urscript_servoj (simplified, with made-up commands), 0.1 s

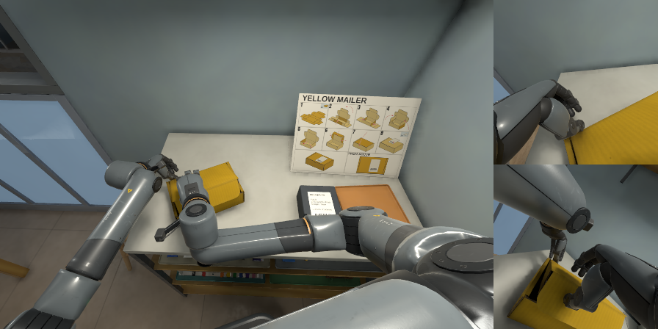R joints 29 26 -73 106 -26 -78 86, 512 39 134, 41 1 -91, 91 4 41, 45, tips 16 15 123, 26 77 125, 6 77 124, -15 77 121. L joints 24 21 -31 82 27 -47 45, 659 91 68, 2 -45 -89, -100 -5 0, 16, tips 17 -33 123, 25 -65 125, 6 -65 125, -14 -65 121. Torso joints 792. Base. Head -17 50. Camera 123 -23 692, 61 -19 -77, -29 -96 0
right: servoj([0.5134, 0.4568, -1.2773, 1.8458, -0.4562, -1.3538, 1.4999])
right: rq_move(135)
right: set_thumb([0.016, 0.015, 0.123])
right: set_index([0.026, 0.077, 0.125])
right: set_middle([0.006, 0.077, 0.124])
right: set_ring([-0.015, 0.077, 0.121])
left: servoj([0.4189, 0.3750, -0.5421, 1.4290, 0.4660, -0.8203, 0.7894])
left: rq_move(212)
left: set_thumb([0.017, -0.033, 0.123])
left: set_index([0.025, -0.065, 0.125])
left: set_middle([0.006, -0.065, 0.125])
left: set_ring([-0.014, -0.065, 0.121])
set_torso([0.792])
set_base([0.000, 0.000, 0.0000])
set_head([-0.2952, 0.8740])

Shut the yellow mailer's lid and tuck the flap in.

right: servoj([0.5160, 0.4547, -1.2772, 1.8362, -0.4587, -1.3484, 1.5038])
right: rq_move(144)
right: set_thumb([0.018, 0.019, 0.124])
right: set_ring([-0.015, 0.078, 0.121])
left: servoj([0.4118, 0.3731, -0.5441, 1.4306, 0.4627, -0.8179, 0.7914])
left: rq_move(179)
left: set_thumb([0.015, -0.019, 0.125])
left: set_index([0.025, -0.065, 0.124])
left: set_ring([-0.015, -0.065, 0.121])
set_base([0.000, 0.000, -0.0002])
set_head([-0.2937, 0.8732])
